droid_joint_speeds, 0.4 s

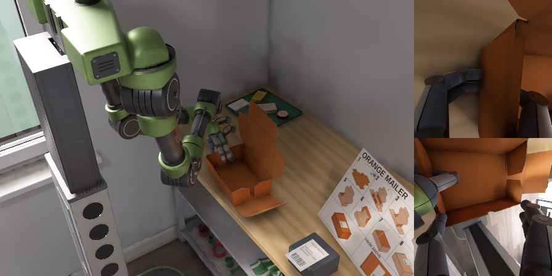R joints -43 12 92 7 -91 139, 423 59 130, 0 -44 -90, -11 -89 44, 126, tips 0 -76 145, 12 73 147, -12 74 147. L joints 5 3 75 60 -82 59, 515 120 10, 29 -31 -91, -16 -95 27, 8, tips 0 16 129, 12 -9 130, -12 -10 130. Torso joints 731. Base. Camera -287 -1188 1296, 37 70 -60, 86 -51 -6

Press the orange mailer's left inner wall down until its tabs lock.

[0.00, 0.02, -0.08, -0.03, 0.01, 0.00, 0.07, 0.000, 0.000, 0.000, 0.000, 0.000, 0.000, 0.000, 0.000, 0.000, 0.00, 0.01, -0.02, 0.00, 0.00, -0.01, 1.00, 0.000, 0.001, 0.002, 0.000, 0.000, 0.000, 0.000, -0.002, 0.002, 0.000, 0.000, 0.000, 0.000]
